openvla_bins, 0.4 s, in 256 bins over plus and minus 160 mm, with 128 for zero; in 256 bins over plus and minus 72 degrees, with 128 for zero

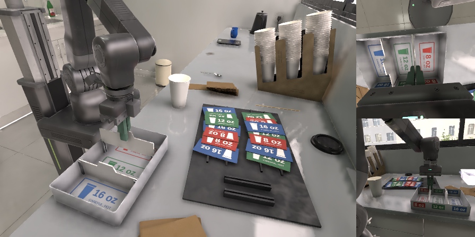R -145 46 560, -4 83 55, 35 -51 79, 3. Base. Camera 448, 4 -83 -55

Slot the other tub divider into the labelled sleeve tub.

128 134 132 128 128 128 9 128 128 128
